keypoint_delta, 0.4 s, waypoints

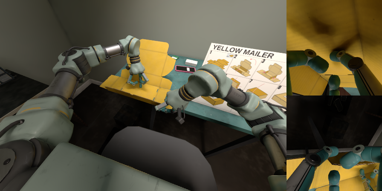R 99 402 261, -37 91 17, -72 -39 58, 9, tips 0 0 147, 16 9 108, -16 9 108. L -18 426 454, 18 93 -33, 24 29 93, 10, tips 0 -1 145, 17 -9 109, -17 -9 108. Base. Head 17 49. Camera 442, 0 75 66, 100 0 0

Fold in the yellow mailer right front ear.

R481480582516506486506506488t500500499i500500500m500500500 L500511499503505515495496486t500527510i500500500m500500500 B500500500
